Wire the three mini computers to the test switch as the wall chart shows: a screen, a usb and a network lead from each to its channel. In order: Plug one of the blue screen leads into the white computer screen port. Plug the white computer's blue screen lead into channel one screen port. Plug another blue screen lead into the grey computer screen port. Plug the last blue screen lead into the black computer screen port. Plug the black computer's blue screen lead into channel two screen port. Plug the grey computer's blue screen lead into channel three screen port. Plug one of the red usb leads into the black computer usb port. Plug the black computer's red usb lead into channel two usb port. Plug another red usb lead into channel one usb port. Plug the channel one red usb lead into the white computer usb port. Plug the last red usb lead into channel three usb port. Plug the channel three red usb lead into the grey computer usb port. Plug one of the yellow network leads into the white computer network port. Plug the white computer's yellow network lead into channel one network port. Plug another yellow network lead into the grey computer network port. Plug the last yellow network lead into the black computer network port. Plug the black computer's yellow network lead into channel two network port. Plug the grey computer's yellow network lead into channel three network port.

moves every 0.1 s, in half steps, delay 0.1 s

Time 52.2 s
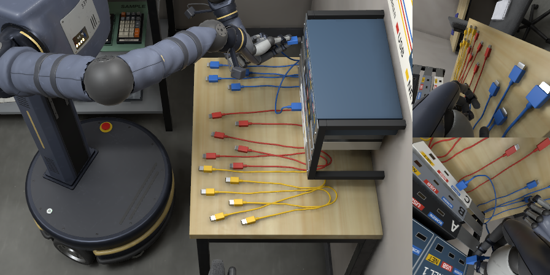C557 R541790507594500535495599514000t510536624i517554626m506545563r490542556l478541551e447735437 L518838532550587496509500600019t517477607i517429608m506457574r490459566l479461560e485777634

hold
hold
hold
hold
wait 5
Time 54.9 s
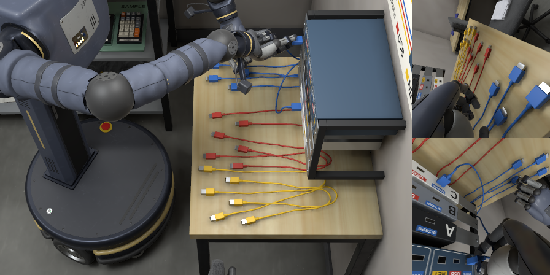C557 R544789507594500533484587546000t508537624i517553626m506545563r490542556l478541551e447743431 L518838532550586496509500600019t517477607i517429608m506457574r490459566l479461560e485777634

R525496497
R531496497501502499500
R531496497501502499500
R525498500
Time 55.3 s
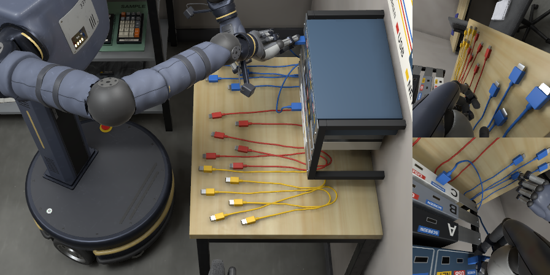C557 R546789507594499533484587547000t507537623i517553626m506545563r490542556l478541551e448745431 L518838532550586496509500600019t517477607i517429608m506457574r490459566l479461560e485777634

hold
hold
R514496500 L506516503
R507496501 L507528504
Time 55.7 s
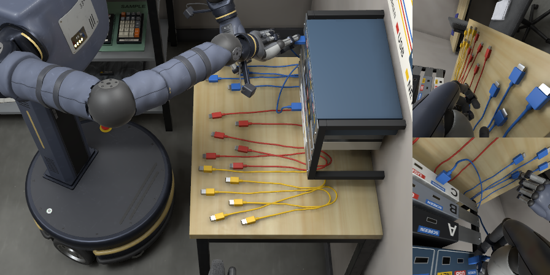C557 R546789507594499533484587547000t506537623i517553626m506545563r490542556l478541551e448745431 L518839532550586496509500600019t517477607i517429608m506457574r490459566l479461560e485777634

R501498501 L504538504500500503500
R496496501t512533485i506465480r500501500e499500496 L503538503500500503500e506504494
R497496503t510522491i504477488m500499502r500500501l500499501 L501532501
Rt508499500i499503499m500500506r500499504l501499503 L500522500t500496500i500504500
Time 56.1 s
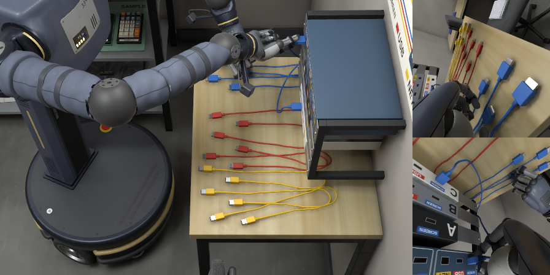C557 R546789507595499532485587547000t507537623i517553626m506545564r490543556l478541551e447745430 L519846533549587496509500600019t517477607i517429608m506457574r490459566l479461560e486778633

R499496501500502500500t507484501i498517500m500497509r500499506l501498507 L499512513t500497499i500503499m500500499r500500499
Rt507481501i498521500m500497506r500499505l500499505 L500502523t500497500i500503500m501500500r500501500
Rt506480500i498523499m500499506l500499503 L502500527t500497499i500503499m500500499r500500499l500500499
R499500499497500500500t502492500i499511499m500500505r500500502l500500502 L503500525t500493498i501508497m500500497r500500497l501500498
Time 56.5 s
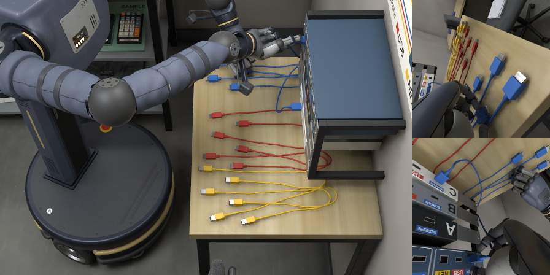C557 R545788507595499532485587548023t514519624i515573626m506542572r490541562l478539557e447744431 L518848537549587496509500600014t517473606i517433608m506457574r490460566l479461559e484777636

R484502493496494496500t501499500i500505499r500500502 L503500525t501488495i502512494l501500497
R467502488494488492500m500501504r500500502 L503500523t501490497i502510496m500500497r500500497
R455504483493484485500i500499501m500501501r500500502l501500501 L500500506t500504501i499496502m500500502r500500502l500500502
R452504481494484477500t499506500i500497501m500501499r500499502l501500501 L498500487t500505502i499495503r500500502l500500502
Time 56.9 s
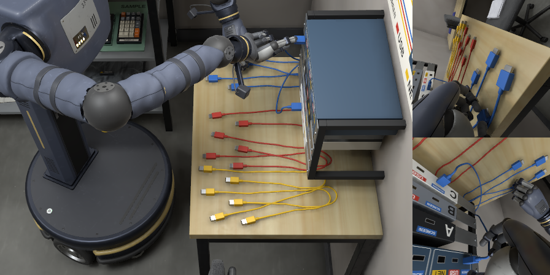C557 R539788505592494539488590543027t516518624i515577625m506543577r490541565l478539559e444744425 L519848541549587496509500600007t517469605i518437606m506457571r490460563l479461557e481776638

R459506485497484472500i500489501m500500498 L498500479t500506502i499494503
R470506488501488467500i500495500m500500498 L500500477t500503501i499498501m500499502r500500501l500500501
R477506492503492463500t500504500i500494500 L497500477t500500501r500500501
R482504493504492462500t500504500i500497500 L497502480t500499499i500501499
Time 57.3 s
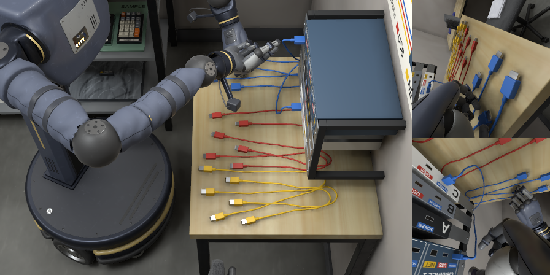C557 R531789502583471547508590542017t515524624i515570626m506543574r490540566l479539559e438765413 L519848535549587496508500600015t517474607i517432608m506456574r490460566l479461559e484778635

R484504493505492460500t500502499i500495499 L499506490
R486504494505492460500t501512497i502486496m500500498r500500498l500500499 L500510503t500496500i500505500
R486506494504494462500t500501500i500499500m499500500r501500500l500500501 L499508504t500495500
R484504493503492463500r500500501 Lt500496500i500505500
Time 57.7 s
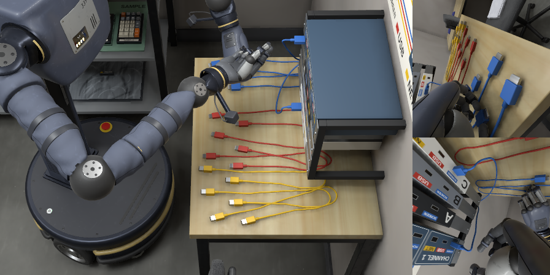C557 R528789501571450550528585546005t515531623i516560624m506543573r490540565l479539559e431788411 L518849535549587496509500600010t517471607i517435608m506456574r490460566l479461560e485779634

R483504492500490466500m500500501r500500501l500500501 Li501505500
R486504492497490472500 L500502500499500499500t500503499i500501499
R487502493494488477500 L501502501500500497500t500497498i501506497m500500499r500500499l500500499
R486500494490486479500 Lt501491496i502511495m500500497r500500497l501500497
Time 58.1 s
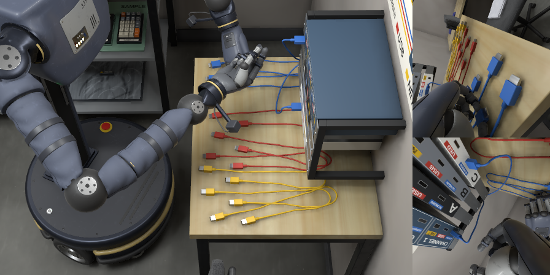C557 R524789500552437557542578547013t515527624i515566626m506544574r490540566l479539560e426797411 L519850535550587496508500600008t517470606i518438607m506456574r490460565l478461559e485779634

R484500493486484483500 Lt502487495i503513494
R483498492482484490500 L499498499t501492497i502509496m500500497r500500497
R484498490477482495500 L497484500503504497500t501490496i502511495m500500497r500500497l501499497
R486496492472482497500 L497468497506510494500t501488495i501512494m500500497
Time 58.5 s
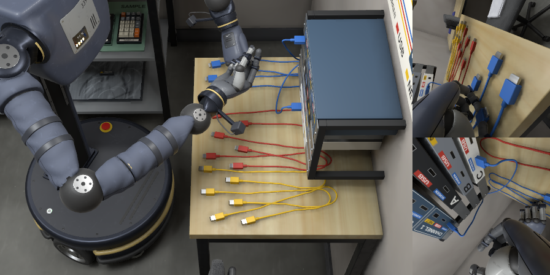C557 R520789499541442570543580542013t515527624i515566626m506544574r490540566l479539560e426787407 L518848535551586496510499600007t518469606i519438608m506456570r490460562l479461556e485778635

R484494490469482500500 L496460490510516490500t500493497i500509496m500500497r500500497
R483494492466480503500 L490462482514522489500t500495498i500507497m500500497r500500497l500500498
R484496490468480504500 L486472472517526486500m500500497l500500498
R486494492468480504500 L484482468518528484500m500500497r500499497l500500498
